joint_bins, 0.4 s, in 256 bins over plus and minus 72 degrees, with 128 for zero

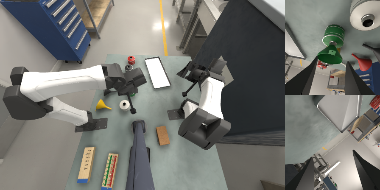R joints -38 -49 150 32 48 4, 279 -324 121, 84 19 -51, 10 86 50, 75. L joints 75 -5 108 63 124 72, 193 33 136, 59 -5 -80, 0 100 -6, 54. Camera -96 -8 626, 47 -6 -88, -12 -99 0

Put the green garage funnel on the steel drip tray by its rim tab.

128 128 128 128 128 128 255 123 135 134 118 124 123 184
